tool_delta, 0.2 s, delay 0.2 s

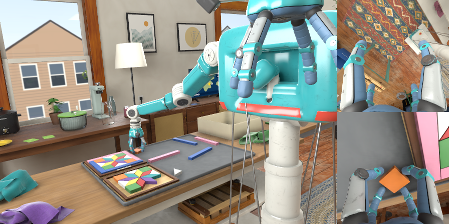R -205 454 1386, 0 100 0, -85 0 53, 54, tips 0 -34 123, 34 0 123, 0 34 123, -34 0 124. L 140 31 323, 0 100 -1, -59 1 81, 126, tips 0 73 123, 73 0 123, 0 -73 123, -73 0 123. Base. Camera 479, -1 18 98, 100 7 0

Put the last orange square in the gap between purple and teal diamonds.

R500504502500500500499t500500500i500500500m500500500r501500500 L500500500500500500500
